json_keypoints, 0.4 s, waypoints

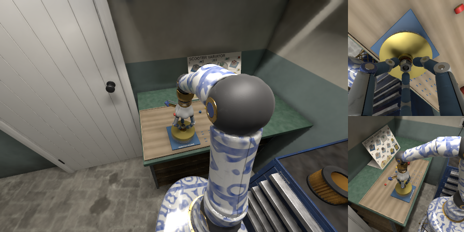R 452 28 108, 0 -1 -100, 45 -89 1, 31, tips 0 -24 147, 21 12 146, -21 11 146. Base. Head -8 47. Camera 20 140 645, 68 -10 -73, -14 -99 0
{"arm": {"points": [452.0, 29.2, 227.9, 440.0, 51.3, 107.7, 463.0, 5.3, 108.0], "thumb": [0.0, -23.5, 146.6], "index": [20.8, 12.0, 146.4], "middle": [-20.7, 11.3, 146.1]}, "base": [0.0, 0.0, 0.000], "head": [-0.143, 0.814]}

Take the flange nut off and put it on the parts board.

{"arm": {"points": [451.7, 28.9, 228.7, 460.9, 52.4, 108.6, 442.2, 4.0, 108.9], "thumb": [0.0, -23.3, 145.8], "index": [21.3, 12.2, 146.4], "middle": [-20.9, 11.6, 146.0]}, "base": [0.0, -0.1, 0.000], "head": [-0.144, 0.814]}
